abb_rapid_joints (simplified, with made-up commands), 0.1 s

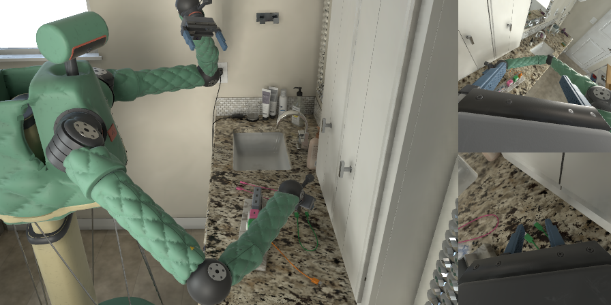R joints 52 43 -68 101 -122 44 9, 850 -96 73, 48 53 -70, 72 -69 -4, 43. L joints 77 32 -28 133 -86 82 36, 509 15 687, 23 -84 -49, -92 -36 17, 110. Torso joints 824. Base. Camera 372 -1354 1074, 12 86 -50, 99 -15 -2
T_ROB_R: MoveAbsJ [52.2,42.6,-68.1,100.5,-122.3,43.8,9.4], v10, fine, tool0;
T_ROB_R: g_MoveTo 42.7;
T_ROB_L: MoveAbsJ [77.1,31.7,-28.1,133.3,-85.7,81.8,35.7], v10, fine, tool0;
T_ROB_L: g_MoveTo 110.0;
Set_torso [824.0];
Set_base [0.0,0.0,0.0];

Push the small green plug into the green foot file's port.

T_ROB_R: MoveAbsJ [51.8,42.4,-68.1,99.9,-122.5,43.3,9.2], v80, fine, tool0;
